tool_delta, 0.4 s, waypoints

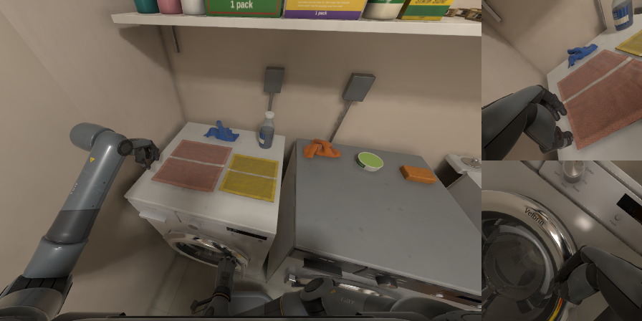R -65 831 169, 5 90 44, 16 -44 88, 0, tips 19 39 123, 24 53 124, 6 40 119, -13 51 120. L -351 454 435, 0 100 0, -15 0 -99, 31, tips 17 -23 123, 26 -71 125, 6 -70 124, -15 -71 121. Base. Head 0 46. Camera 1400, 0 72 70, 100 0 0

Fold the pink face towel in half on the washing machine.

R500496500504500498507t500497500i500502500m500525508r500505501 L499499501500500500501t500500500i500500500m500499500r500500500 B500500500
